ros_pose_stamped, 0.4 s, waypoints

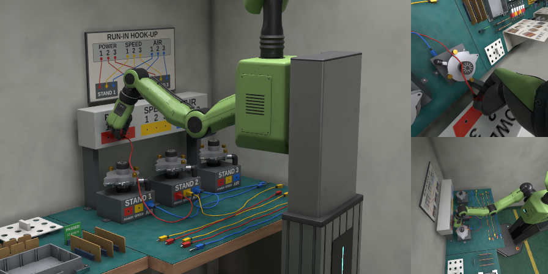R 715 -135 267, 46 -52 -72, 11 84 -54, 0, tips 17 38 123, 16 62 125, 7 45 63, -10 43 56. Base. Camera -798 1504 733, 56 -80 -21, -82 -58 -1
pose: {position: {x: 0.7150, y: -0.1346, z: 0.2674}, orientation: {x: -0.017, y: 0.926, z: -0.285, w: 0.245}}
gripper: {position: 0.0001}
thumb: {thumb_x: 0.0174, thumb_y: 0.0383, thumb_z: 0.1230}
index: {index_x: 0.0157, index_y: 0.0618, index_z: 0.1250}
middle: {middle_x: 0.0069, middle_y: 0.0450, middle_z: 0.0632}
ring: {ring_x: -0.0100, ring_y: 0.0427, ring_z: 0.0560}
base: {forward: 0.0000, left: 0.0000, turn_left: 0.000}

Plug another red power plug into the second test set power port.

pose: {position: {x: 0.7096, y: -0.1341, z: 0.2653}, orientation: {x: -0.015, y: 0.927, z: -0.284, w: 0.246}}
gripper: {position: 0.0019}
thumb: {thumb_x: 0.0175, thumb_y: 0.0370, thumb_z: 0.1227}
index: {index_x: 0.0156, index_y: 0.0629, index_z: 0.1247}
middle: {middle_x: 0.0069, middle_y: 0.0451, middle_z: 0.0632}
ring: {ring_x: -0.0100, ring_y: 0.0428, ring_z: 0.0559}
